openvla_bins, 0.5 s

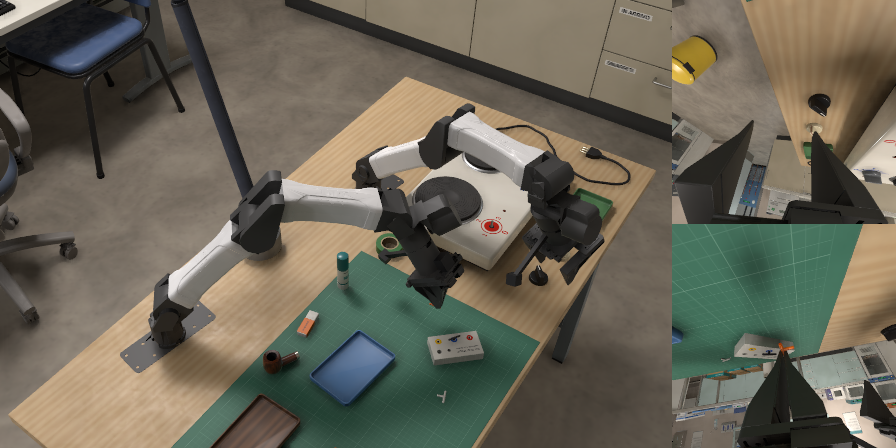R 203 160 1481, 51 80 30, 59 -59 56, 3. L 443 93 1487, 47 49 73, -51 -53 68, 75. Camera 1212, -2 -71 -70

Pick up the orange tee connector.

119 125 102 48 90 82 0 108 144 126 134 135 139 255
